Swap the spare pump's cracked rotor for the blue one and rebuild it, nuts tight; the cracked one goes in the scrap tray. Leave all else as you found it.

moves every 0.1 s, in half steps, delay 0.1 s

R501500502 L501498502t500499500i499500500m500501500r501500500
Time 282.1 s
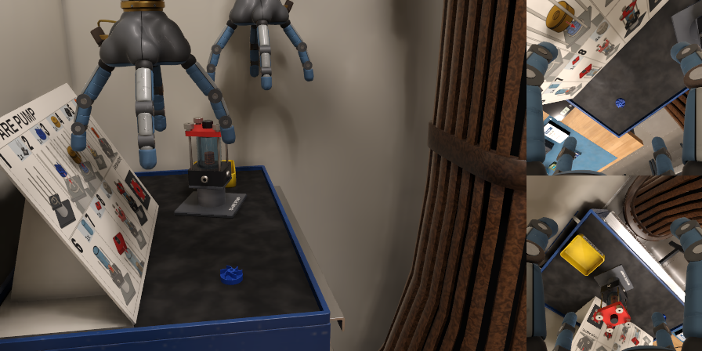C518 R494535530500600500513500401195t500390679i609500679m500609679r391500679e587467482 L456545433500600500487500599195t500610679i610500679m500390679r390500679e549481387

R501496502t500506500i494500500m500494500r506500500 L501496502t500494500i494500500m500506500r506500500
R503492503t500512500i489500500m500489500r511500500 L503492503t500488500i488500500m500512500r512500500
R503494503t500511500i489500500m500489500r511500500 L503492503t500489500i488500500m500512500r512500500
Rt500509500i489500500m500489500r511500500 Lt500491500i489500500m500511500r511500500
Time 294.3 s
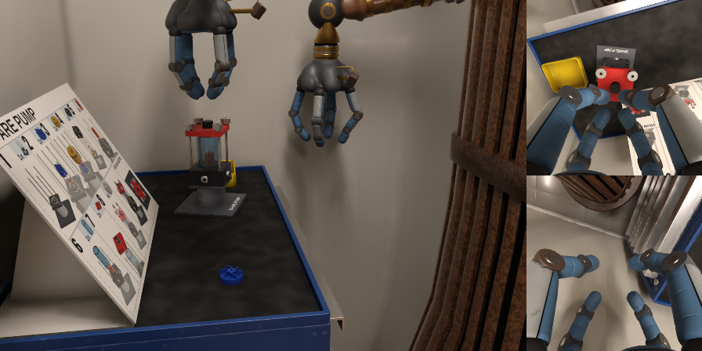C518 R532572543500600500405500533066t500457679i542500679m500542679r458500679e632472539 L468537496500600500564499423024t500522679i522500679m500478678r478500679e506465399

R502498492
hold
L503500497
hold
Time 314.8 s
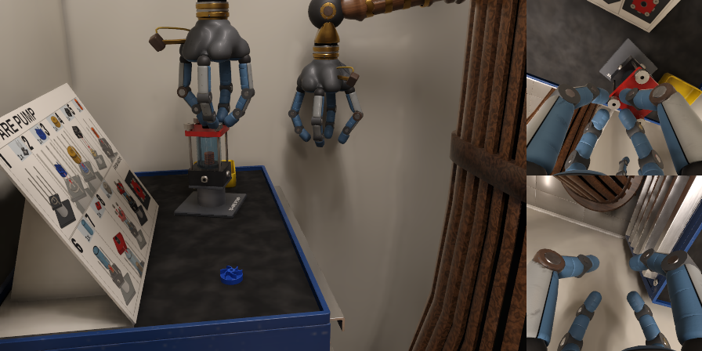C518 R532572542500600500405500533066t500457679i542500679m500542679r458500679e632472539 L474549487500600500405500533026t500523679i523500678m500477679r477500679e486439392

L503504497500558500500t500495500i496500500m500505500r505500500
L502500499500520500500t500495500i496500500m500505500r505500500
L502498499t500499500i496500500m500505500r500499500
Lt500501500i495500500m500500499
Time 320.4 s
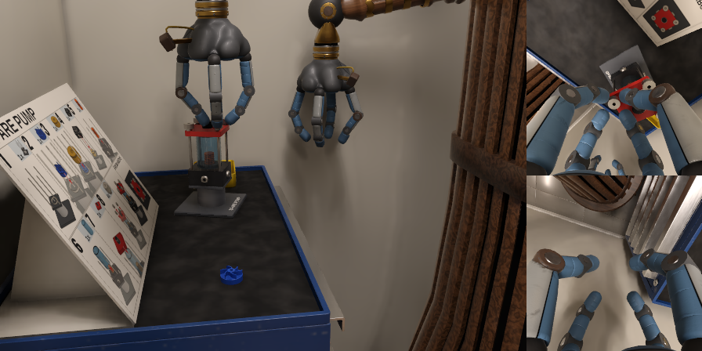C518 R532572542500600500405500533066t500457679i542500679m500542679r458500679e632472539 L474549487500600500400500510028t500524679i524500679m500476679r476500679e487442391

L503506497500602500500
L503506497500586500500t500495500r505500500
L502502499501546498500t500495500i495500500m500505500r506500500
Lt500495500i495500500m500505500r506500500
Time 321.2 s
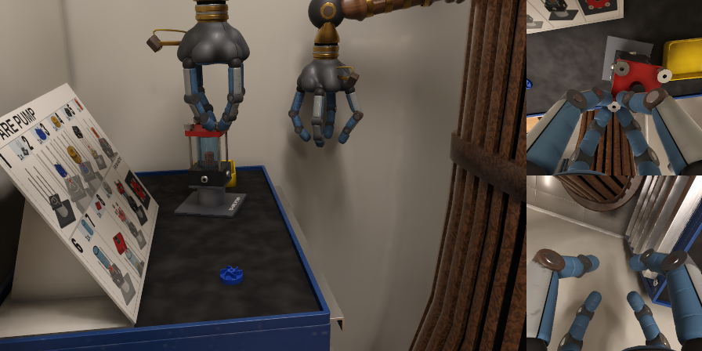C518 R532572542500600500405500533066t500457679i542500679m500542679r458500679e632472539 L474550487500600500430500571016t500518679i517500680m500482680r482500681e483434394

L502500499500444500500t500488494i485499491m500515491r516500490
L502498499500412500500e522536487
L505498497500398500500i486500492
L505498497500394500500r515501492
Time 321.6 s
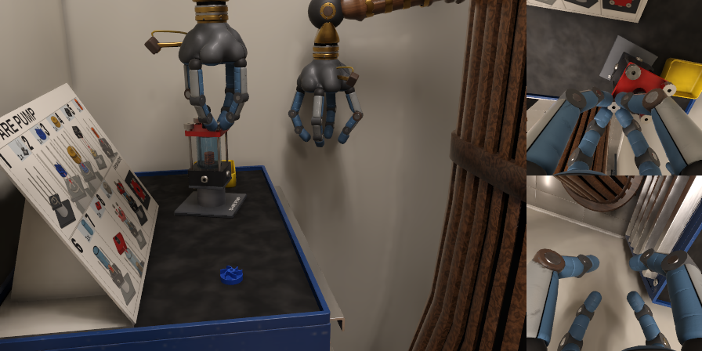C518 R532572543500600500405500533066t500457679i542500679m500542679r458500679e632472539 L474550487500600500409500540013t500516679i517500679m500483679r484499679e486439392

L504498499500394500500
L504498499500394500500e535548493
L504498499499394502500
L504498499498394501500
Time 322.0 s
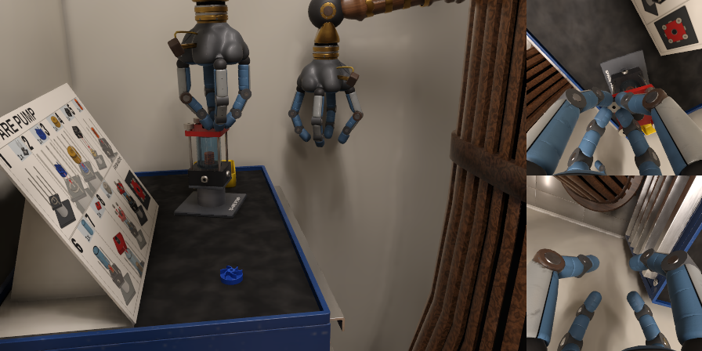C518 R532572542500600500405500533066t500457679i542500679m500542679r458500679e632472539 L474550487501600501408501462013t500516679i516500678m500483679r484500679e494450389

L502498499500394500500
L502498499500392500500e549552503
L504498499500390500500
L502498499500388500500
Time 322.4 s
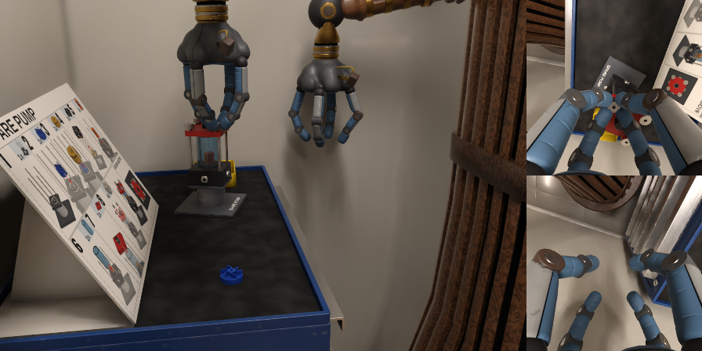C518 R532572542500600500405500533066t500457679i542500679m500542679r458500679e632472539 L474550487500600500465500406013t500516679i517500678m500483679r484500679e504462389

L502498501500388500500e554546516
L502498501499388502500
L502498499499390502500
L502498501499390502500e553540525
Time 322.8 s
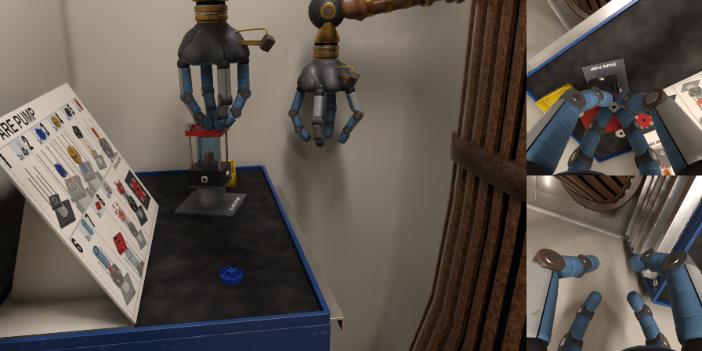C518 R532572542500600500405500533066t500457679i542500679m500542679r458500679e632472539 L474550487501600500548500412013t500516679i517500678m500483679r484500679e517473392

L502498501499390502500
L502498499500390500500
L502498499500388500500e546526531
L502498499499388502500
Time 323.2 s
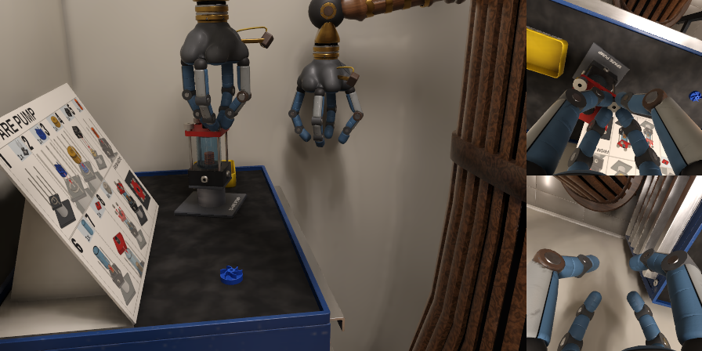C518 R532572542500600500405500533066t500457679i542500679m500542679r458500679e632472539 L474550487501600501599499488013t500516679i517500678m500483679r484500679e531482400

L502498499499392502500
L502498499499394502500e533516525
L502496499499396502500
L501494498499398502500i486501492r515499491
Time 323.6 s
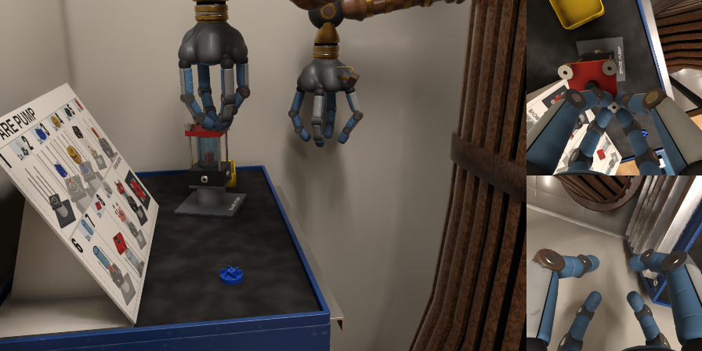C518 R532572543500600500405500533066t500457679i542500679m500542679r458500679e632472539 L474550487501600500582499557013t500516679i516500678m500483679r484500679e537486404

L502496499500422500500
L502496499500464500500
L502498499499492502500
hold
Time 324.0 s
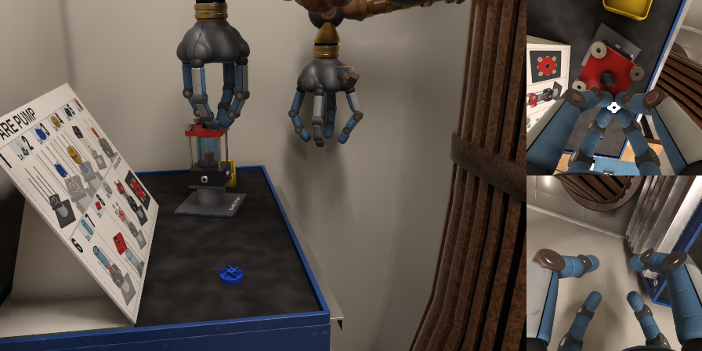C518 R532572543500600500405500533066t500457679i542500679m500542679r458500679e632472539 L474550487501600500540499592013t500516679i516500678m500483679r484500679e541487408

hold
L503482497500544500500e483494487
L503466497500588500500e469488477
L503464495500604500500e466486472
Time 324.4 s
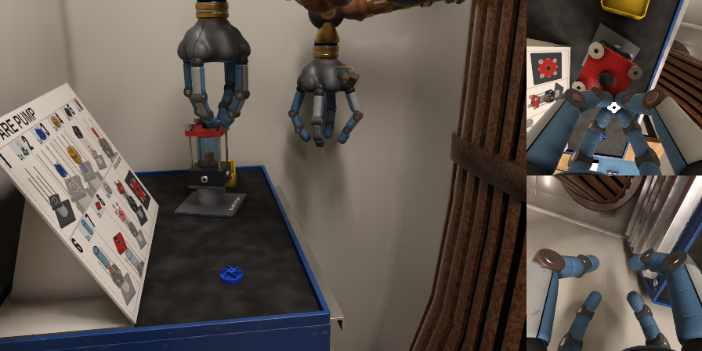C518 R532572542500600500405500533066t500457679i542500679m500542679r458500679e632472539 L474548487500600500551500586013t500516679i516500678m500483679r484500679e540487407

L508468492500606500500e468486471
L515478483501604498500e476488467
L519488476501602498500e484490460
L522494473500602500500e483488454
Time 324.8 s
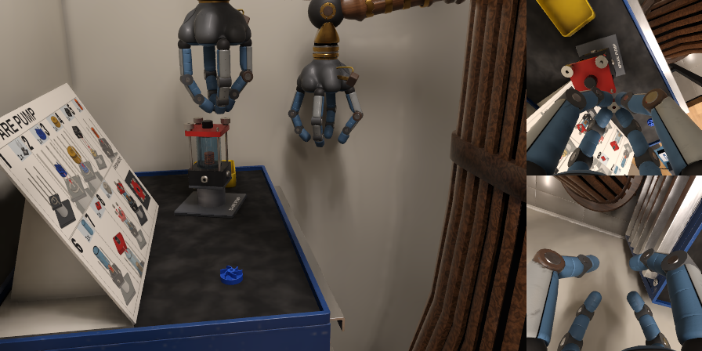C518 R532572542500600500405500533066t500457679i542500679m500542679r458500679e632472539 L476542486500600500597500523013t500516679i516500678m500483679r484500679e535484400

L525496469500602500500e481484449
L525498467498606499500e472478443
L526498466499610498500e461470436
L526500466499614498500e452460431
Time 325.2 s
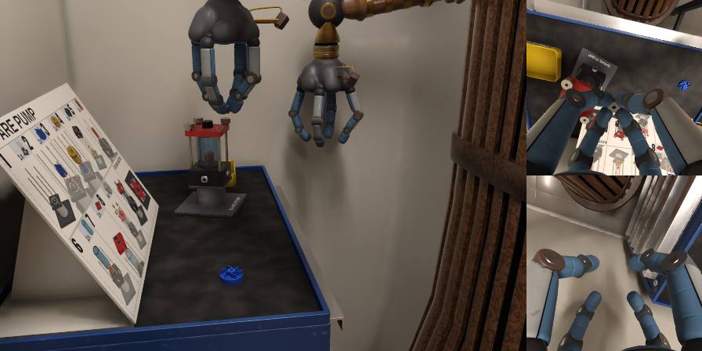C518 R532572542500600500405500533066t500457679i542500679m500542679r458500679e632472539 L480541479499600500585501447013t500516679i516500678m500483679r484500679e531481389

L526502464501614498500e446450430
L528508464501614498500
L528522464499614498500
L527548468498600499500
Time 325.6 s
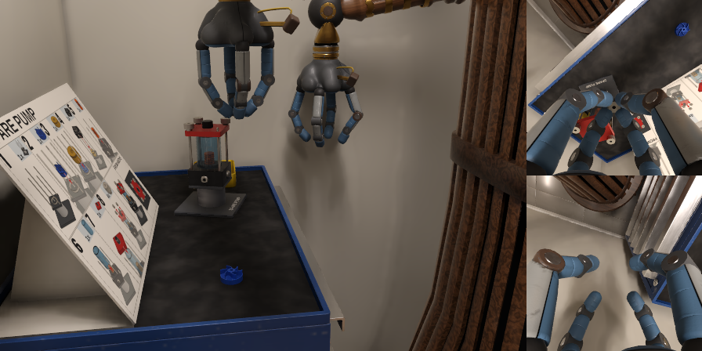C518 R532572542500600500405500533066t500457679i542500679m500542679r458500679e632472539 L486542472499600500514501401013t500516679i516500678m500483679r484500679e521471373

L519586476501566498500
L514618485501534498500
L511632490
L508626494
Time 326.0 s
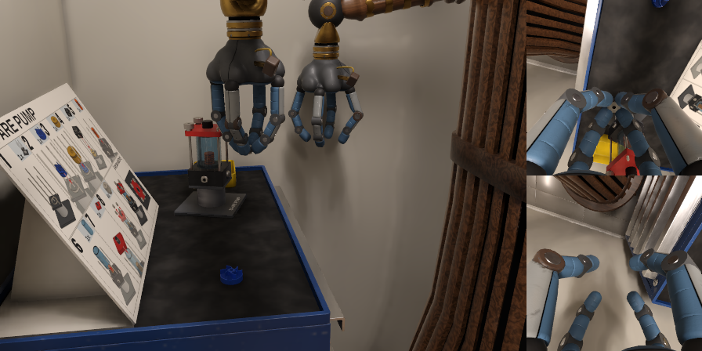C518 R532572542500600500405500533066t500457679i542500679m500542679r458500679e632472539 L490561466500600500461500408013t500516679i516500678m500483679r484500679e516466369

L505602495502500501500
L505574497
L502552499
L502542499
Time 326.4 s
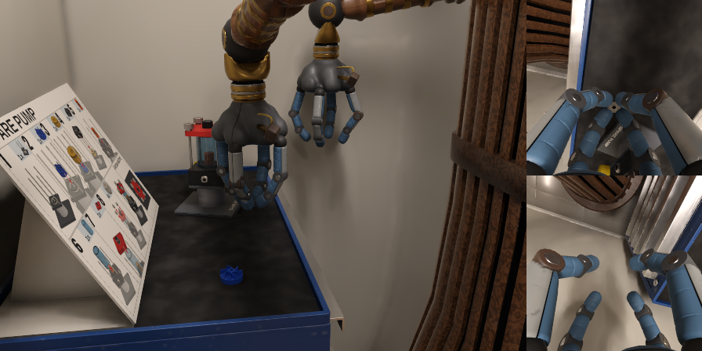C518 R532572542500600500405500533066t500457679i542500679m500542679r458500679e632472539 L491584465501600500460500408013t500516679i516500678m500483679r484500679e521472375

L501536498
L502530501t500494496i491501495m500509495r509500495
L502514501t500499499i498500499m500502499r502500499
L502502499t500501500i501500500m500499500r499500500
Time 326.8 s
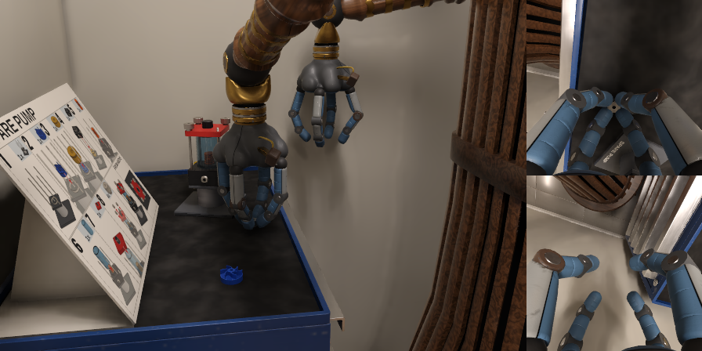C518 R532572542500600500405500533066t500457679i542500679m500542679r458500679e632472539 L491593465501600500460500408014t500516679i517500678m500483679r483500679e523474379

Lt500501500i502500500m500499500r499500500
Lt500502500i502500500m500498500r498500500
Lt500502500i502500500m500498500r498500500
Lt500506500i505500500m500494500r495500500
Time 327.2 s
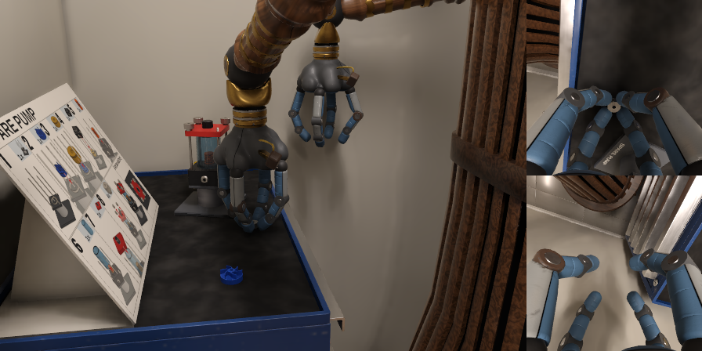C518 R532572542500600500405500533066t500457679i542500679m500542679r458500679e632472539 L491593465500600500460500408018t500518679i519500679m500481679r481500679e523474378

Lm500496500
hold
Lr498500500
hold
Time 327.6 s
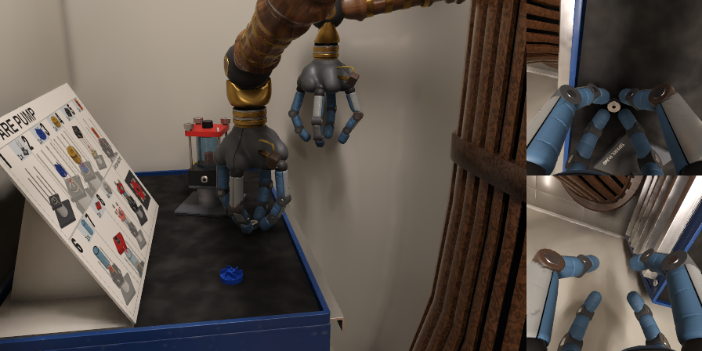C518 R532572542500600500405500533066t500457679i542500679m500542679r458500679e632472539 L491593465500600500460500408027t500524679i523500679m500477679r477500679e523474378

hold
L502472501e489488489
L502440501500504500500t500498500i498500500m500502500r502500500
L500408500500522500500t500496499i496500498m500505498r505500498
L499388502500546500500t500498500i498500500m500502500r502500500
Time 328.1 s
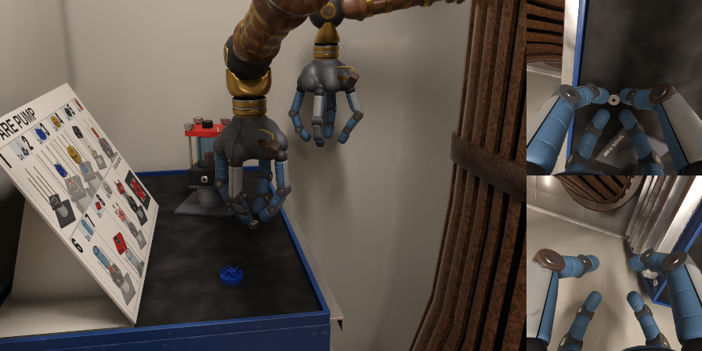C518 R532572542500600500405500533066t500457679i542500679m500542679r458500679e632472539 L491587466500600500459500409027t500524679i523500679m500477679r476500679e521472376

L497372503498568499500
L496364507498584499500
L489366520501594498500
L479380534499598498500
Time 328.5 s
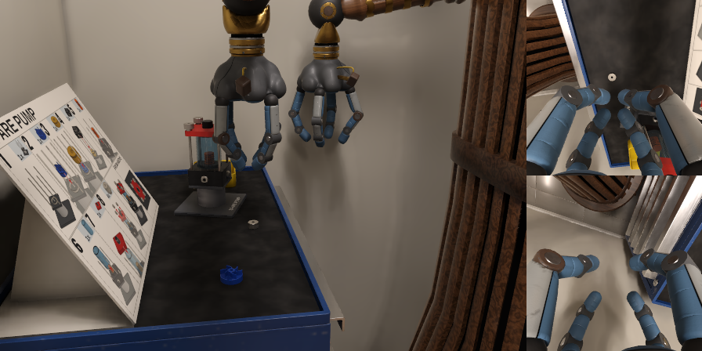C518 R532572542500600500405500533066t500457679i542500679m500542679r458500679e632472539 L489556467499600500417499444023t500522679i522500679m500479679r478500679e500451369

L465422553499586498500
L457464567501572498500
L451484574500564500500
L449490573500562500500
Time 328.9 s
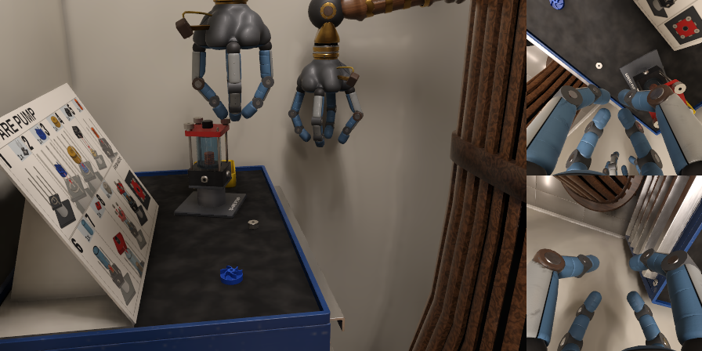C518 R532572542500600500405500533066t500457679i542500679m500542679r458500679e632472539 L482543477500600500400500497023t500522679i522500679m500479679r478500679e488439378

L447494573502562501500e464462588
L447496573502560501500
L447498573502560501500
L451504568502556501500
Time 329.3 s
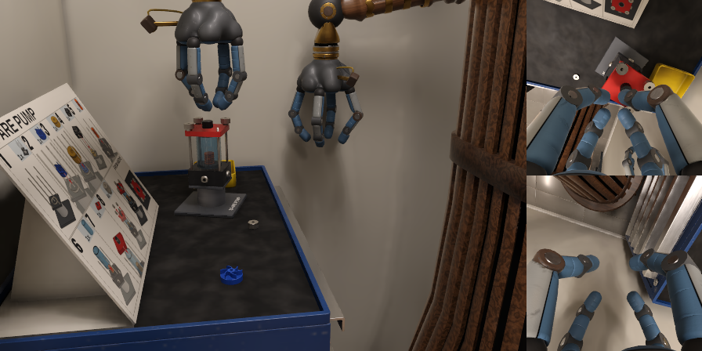C518 R532572543500600500405500533066t500457679i542500679m500542679r458500679e632472539 L470541494501600499410501543023t500522679i522500679m500479679r478500679e481431398

L470516542501536502500
L490526516501514502500
L500522500501504502500
L502510494
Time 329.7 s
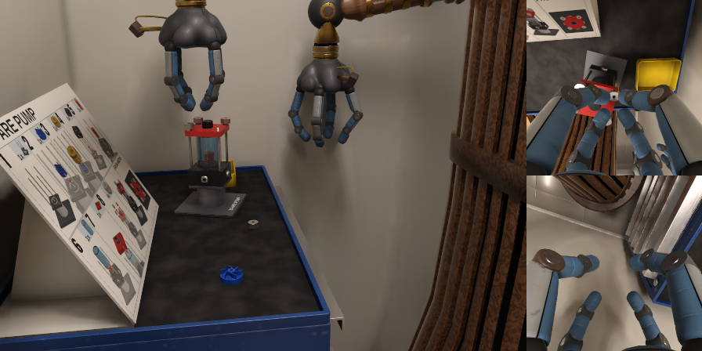C518 R532572543500600500405500533066t500457679i542500679m500542679r458500679e632472539 L463546504501600499425501566023t500522679i522500679m500479679r478500679e481431412

hold
hold
hold
L504508501
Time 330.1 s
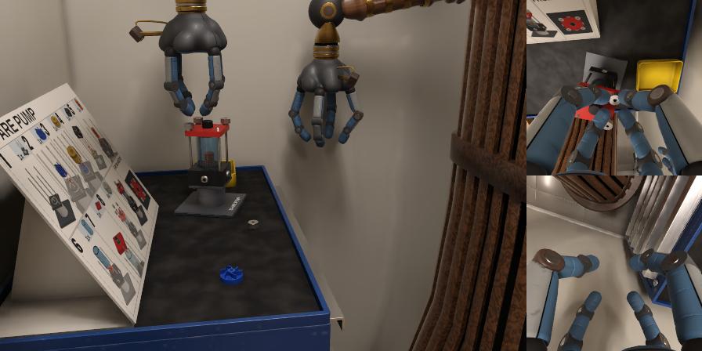C518 R532572542500600500405500533066t500457679i542500679m500542679r458500679e632472539 L463546504500600500425500567023t500522679i522500679m500479679r478500679e481431411

L504518501
L504520499
L503516497t500497500i497500500m500503500r504500500
L503510497500498500500t500495500i495500500m500505500r506500500e503502505
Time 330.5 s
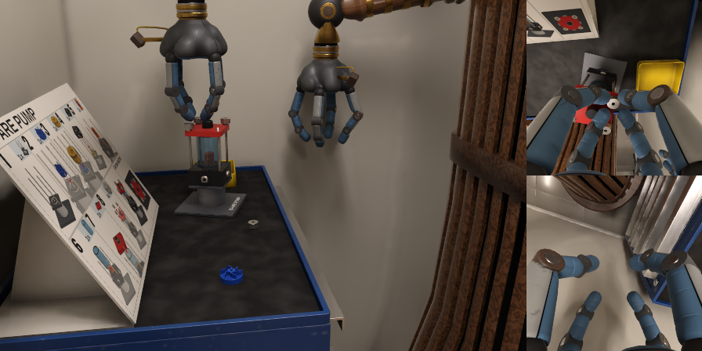C518 R532572543500600500405500533066t500457679i542500679m500542679r458500679e632472539 L463550504500600500425500566023t500522679i522500679m500479679r478500679e482433413

L503502497500494500500t500495500i495500500m500505500e501498504
Lt500495500i495500500m501499500r506500499
Lt500498499i498500499m501502499r503500499
Lt500495497i493500496m501507496r508500496
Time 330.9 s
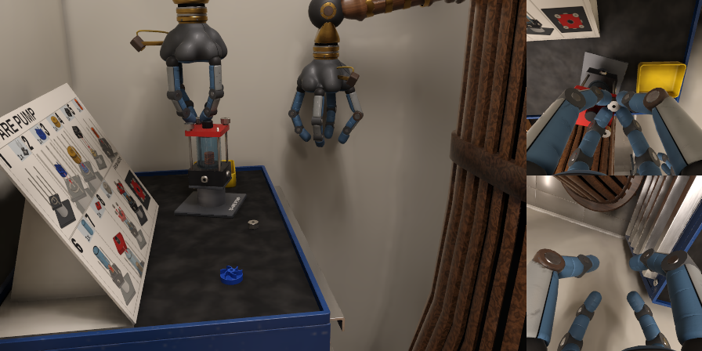C518 R532572542500600500405500533066t500457679i542500679m500542679r458500679e632472539 L463551504500600500424500564016t500517680i518500680m500481679r483500680e482433413

Lt500492494i487500492m500514493r513500492
L503500497500494500500t500489494i484500491m500516492r516500491
L503498497500460500500m500515492
L502498499500422500500t500490495
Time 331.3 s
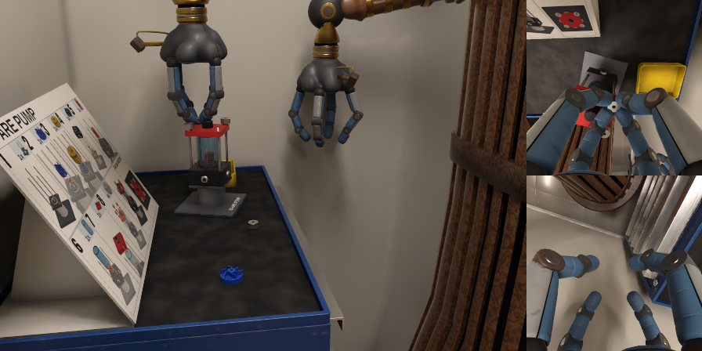C518 R532572543500600500405500533066t500457679i542500679m500542679r458500679e632472539 L463551504500600500420500560013t500516678i517501679m500484678r484499679e482434413

L503498497500406500500e512522493
L503498497499402502500i485498492r514501492
L503498497499402502500
L503498497500402500500e515528492
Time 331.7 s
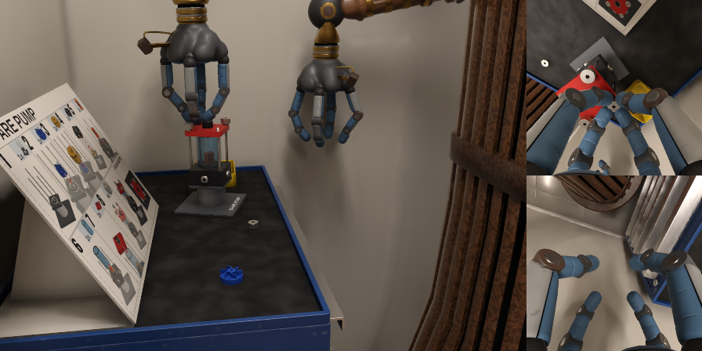C518 R532572542500600500405500533066t500457679i542500679m500542679r458500679e632471539 L463551504500600500400500493013t500516679i517501679m500484678r484499679e485439411

L503498497500402500500
L504498499500402500500
L504498499500400500500e519528497
L505498497500398500500i486496492m498514492r515502491
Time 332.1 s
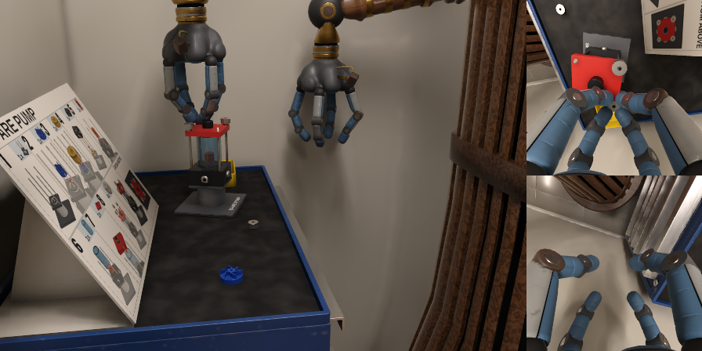C518 R532572542500600500405500533066t500457679i542500679m500542679r458500679e632472539 L463551504501600500432500427013t500516679i517501678m500484678r484499679e489445409

L504498499499398502500
L504498499499398502500e525530500
L504498499500400500500
L504498499500400500500
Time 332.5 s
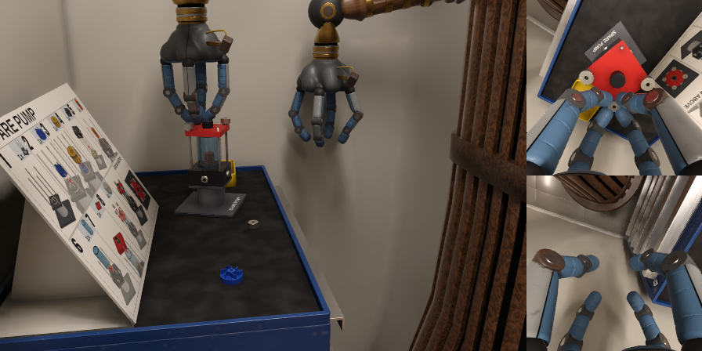C518 R532572542500600500405500533066t500457679i542500679m500542679r458500679e632472539 L463551504500600500503500400013t500516679i517500679m500484678r484500679e494452409

L504498499500398500500e526532503
L504498499499398502500
L504498499499398502500
L504498499502396501500e531530508
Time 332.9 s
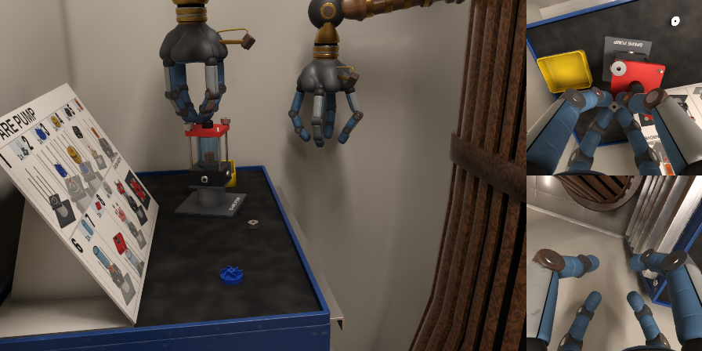C518 R532572542500600500405500533066t500457679i542500679m500542679r458500679e632472539 L463551504500600500572500431013t500516679i517500678m499484678r484500679e500460409

L504498499502394501500
L504498499500394500500
L502498501500394500500e531526515
L502498501499394502500
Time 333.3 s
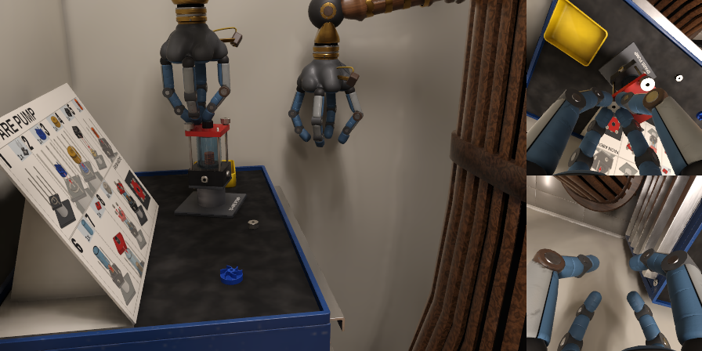C518 R532572542500600500405500533066t500457679i542500679m500542679r458500679e632472539 L463551504501600500600499504013t500516679i517500678m499483678r484500679e508467411

L502498499499394502500
L502498499499394502500e529522516
L502498501499394502500t500492495i488499493m499512493r512501493
L502498499500396500500t500497498i495499497m499505497r505501497
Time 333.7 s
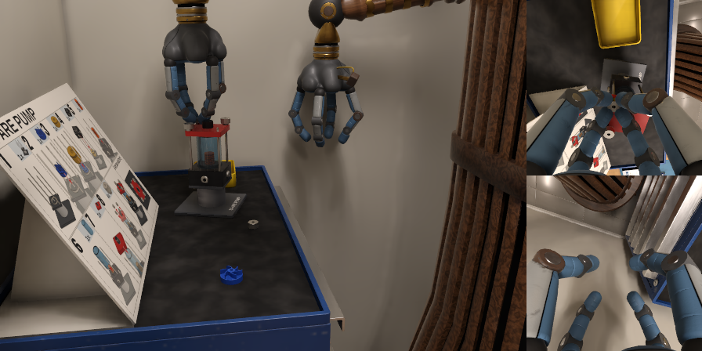C518 R532572543500600500405500533066t500457679i542500679m500542679r458500679e632472539 L463551504500600500566500575013t500516679i517500678m499483678r484500679e515472414

L502498499500398500500t500501500i501500500m500499500r500499500e525516515
L502496499499444502500t500501500i501500500r499500500
L502490499499528502500t500502500i501500500m500499500r499500500
L502488499501584502500t500502500i502500500m500499500r498501500
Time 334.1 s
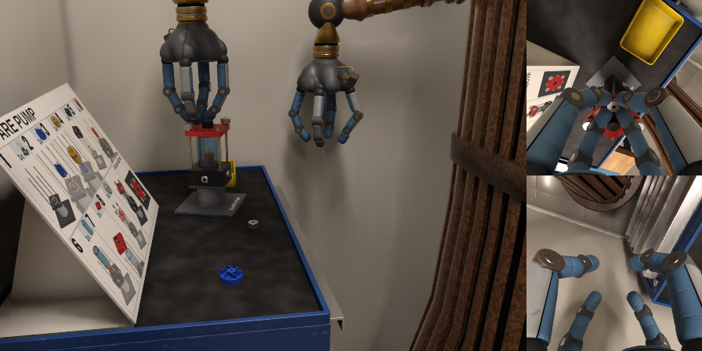C518 R532572543500600500405500533066t500457679i542500679m500542679r458500679e632472539 L463551504500600500520500598017t500518679i519500679m500481679r482499679e520475417

L502490499502604501500t500504500i504500500m500496500r496500500e468478481
L503492497500608500500t500505500m500494500r494500499e462472481
L501494496500606500500r495500500e461472483
L502498499500606500500i502500500m501498500r497500500
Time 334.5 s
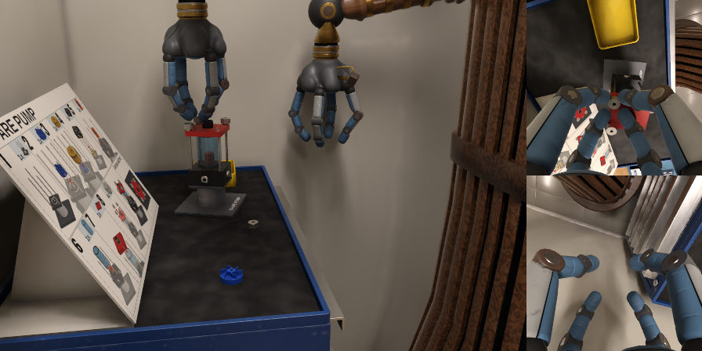C518 R532572542500600500405500533066t500457679i542500679m500542679r458500679e632472539 L463549504499600500583500555025t500523679i522500679m499477679r478500679e514471413

L502498499500606500500
L502498499501606498500e461468490
L502498499501606498500
L501498496500604500500
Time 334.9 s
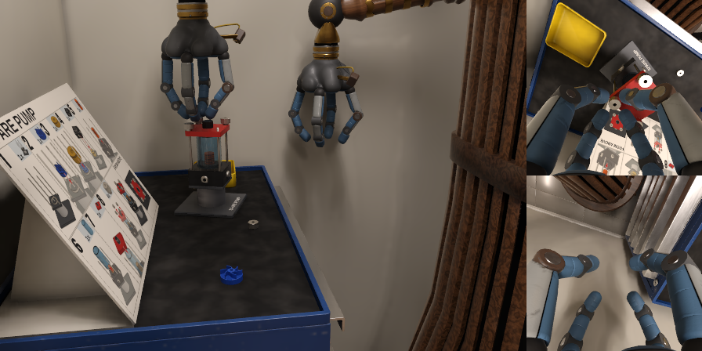C518 R532572543500600500405500533066t500457679i542500679m500542679r458500679e632472539 L463549504500600500597500477028t500524679i523500679m500476679r476500679e507466410

L503498497500602500500e467464493
L503498497500602500500
L502498499500602500500
L502498499501600498500e467464501
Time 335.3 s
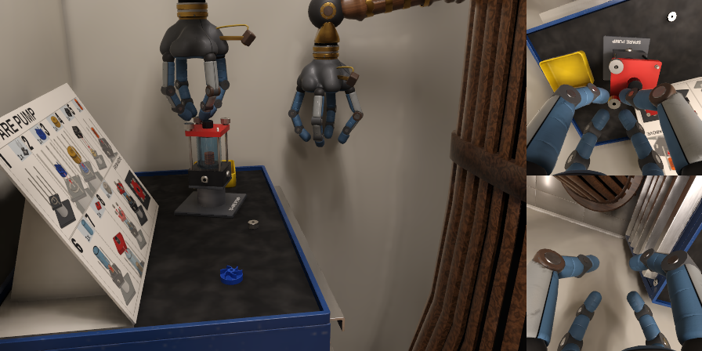C518 R532572542500600500405500533066t500457679i542500679m500542679r458500679e632472539 L463549504499600500544500410028t500524679i524500679m500476679r476500679e498457408

L502496499501600498500
L502496499500602500500
L504498499500602500500e472464505
L503498497500602500500
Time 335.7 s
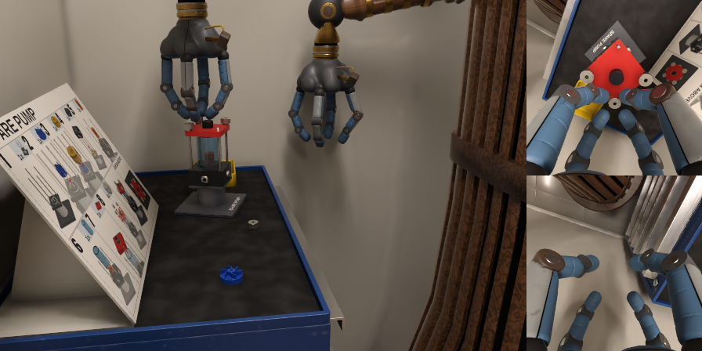C518 R532572542500600500405500533066t500457679i542500679m500542679r458500679e632472539 L463549504500600500478500403027t500524679i524500679m500476679r476500679e493451408

L501498498500602500500
L502498499500602500500e477466508
L503498497500600500500
L503496497500598500500
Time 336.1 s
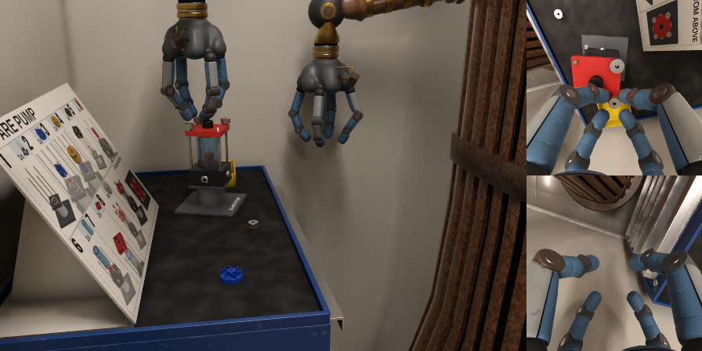C518 R532572542500600500405500533066t500457679i542500679m500542679r458500679e632472539 L463549504500600500416500446027t500524679i524500679m500476679r476500679e488444409

L502498499500596500500e483470510
L502502499500596500500
L502504499501598498500t500496500i496500500m500504500r504500500
L503506497501598498500t500495500i495500500r505500500e488476513
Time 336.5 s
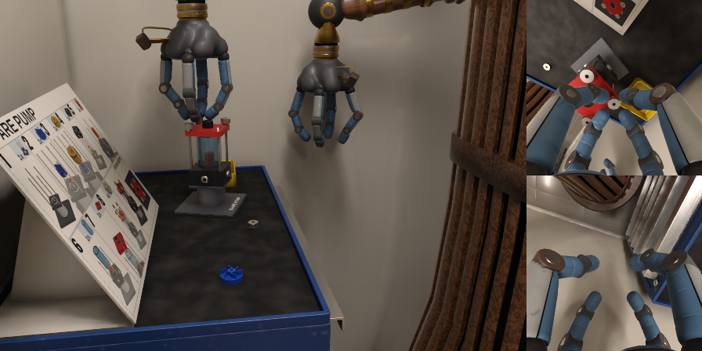C518 R532572542500600500405500533066t500457679i542500679m500542679r458500679e632472539 L463550504500600500402500518027t500524679i523500679m500476679r476500679e484437411

L502506499502592501500i495500500m500505500
L502504499502560501500t500495500i495500500m500505500r505500500
L503500497500522500500t500495500i495500500m500505500r505500500
Lt500495500i499500500m500499500r505500500
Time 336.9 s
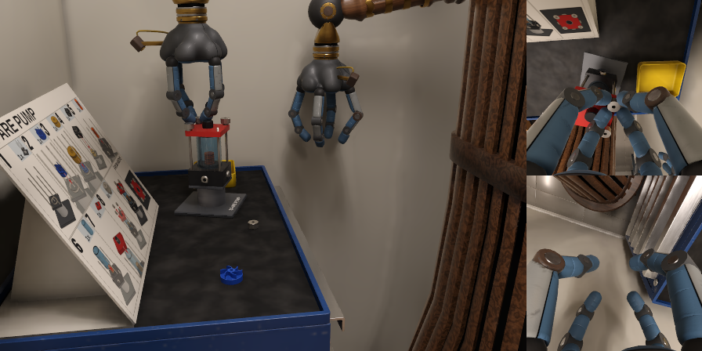C518 R532572543500600500405500533066t500457679i542500679m500542679r458500679e632472539 L463551504500600500425500567017t500518679i519500679m499481679r482500679e482433413

Lt500498499i497500498m501503498r503500498
L502500499500494500500t500495496i491500495m500509495r508500495
L505500497500462500500t500491494i485500492m500515492r513500492
L505498497500424500500m500514493e510516494
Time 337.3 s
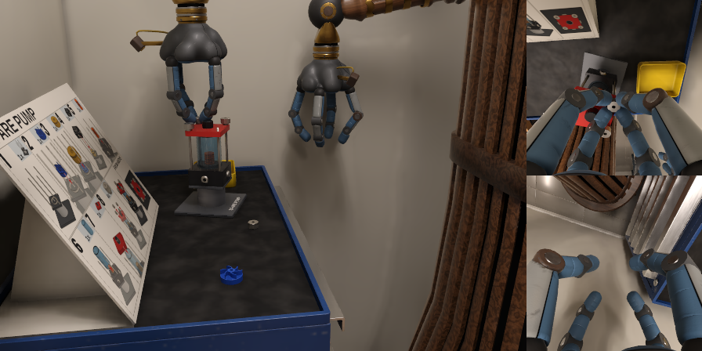C518 R532572543500600500405500533066t500457679i542500679m500542679r458500679e632472539 L463551504500600500422500563015t500517679i518500679m500482679r483499679e482433413

L503498497500406500500i486500492r513500493
L502498499500402500500t500490495i485500492m501514493r514500492
L504498499499402502500e514526493
L504498499499402502500
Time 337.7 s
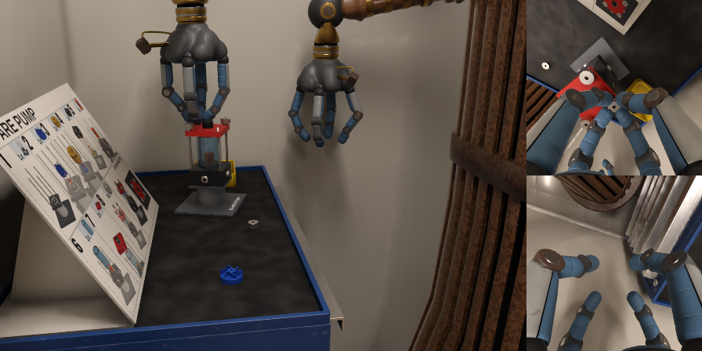C518 R532572542500600500405500533066t500457679i542500679m500542679r458500679e632472539 L463551504501600500400501497013t500516679i517500679m499483678r484500679e485438411

L502498499500402500500t500490494e516526496
L502498499500402500500
L502498499500400500500
L504498499500398500500e522532496
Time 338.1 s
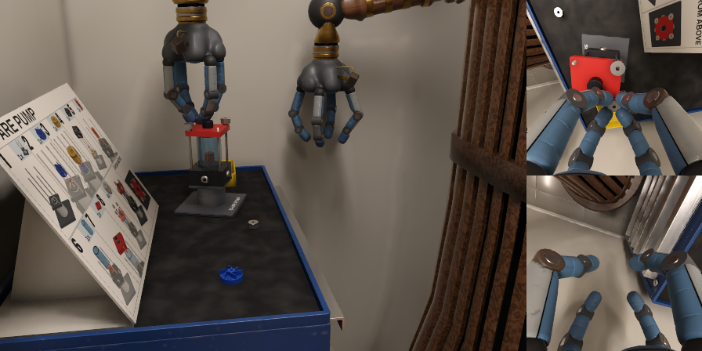C518 R532572542500600500405500533066t500457679i542500679m500542679r458500679e632472539 L463551504500600500429500430013t500517679i517501679m500483679r484500678e488444410

L504498499500398500500
L502498499499398502500e523530498
L502498499499398502500
L504498499500398500500e527532501
